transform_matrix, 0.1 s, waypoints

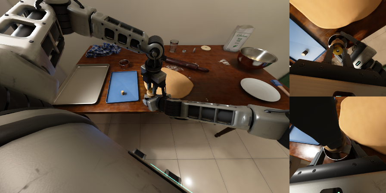R 407 173 787, 43 63 -65, 83 -56 0, 77. L 410 176 860, 0 -1 -100, -33 -94 1, 28. Head 30 52. Camera 103 38 1224, 54 31 -78, 51 -86 0
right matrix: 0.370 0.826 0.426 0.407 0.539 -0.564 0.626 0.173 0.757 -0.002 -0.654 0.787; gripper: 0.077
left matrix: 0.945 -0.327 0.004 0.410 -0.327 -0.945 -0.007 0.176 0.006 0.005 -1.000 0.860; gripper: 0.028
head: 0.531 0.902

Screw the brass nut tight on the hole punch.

right matrix: 0.371 0.829 0.420 0.406 0.544 -0.560 0.625 0.173 0.753 -0.004 -0.658 0.788; gripper: 0.067
left matrix: 0.849 -0.528 0.001 0.410 -0.528 -0.849 0.000 0.177 0.001 -0.001 -1.000 0.847; gripper: 0.000
head: 0.528 0.902
